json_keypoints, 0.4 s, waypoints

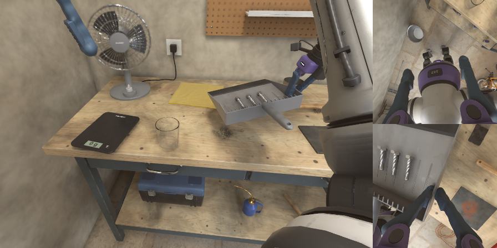R 327 -678 178, 30 2 -95, -40 -90 -15, 3. L 373 -56 408, 0 0 -100, 0 -100 0, 100. Camera 108 -55 468, 62 -50 -60, -63 -78 0
{"right": {"points": [290.4, -680.9, 292.7, 331.1, -667.7, 180.0, 322.1, -688.2, 176.6]}, "left": {"points": [372.8, -56.4, 527.7, 372.9, -116.5, 407.7, 372.8, 3.5, 407.7]}}

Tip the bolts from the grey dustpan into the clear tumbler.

{"right": {"points": [336.8, -675.3, 339.0, 370.0, -666.4, 223.6, 367.0, -686.5, 223.0]}, "left": {"points": [372.8, -55.9, 527.6, 372.9, -116.0, 407.7, 372.7, 4.0, 407.6]}}
